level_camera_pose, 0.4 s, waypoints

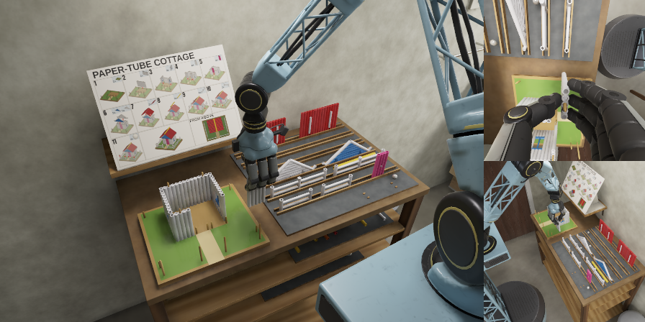R 17 684 788, 0 100 -1, 42 -1 -91, 6, tips 0 -15 176, 30 13 178, 0 15 178, -30 13 178. Base. Camera 870, -2 62 79, 100 3 0
R504671447500600499542499409006t500500500i500500500m500500500r500500500 B500500500

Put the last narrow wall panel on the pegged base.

R478674438499600499541499409000t500513494i500494498m500494498r500493497
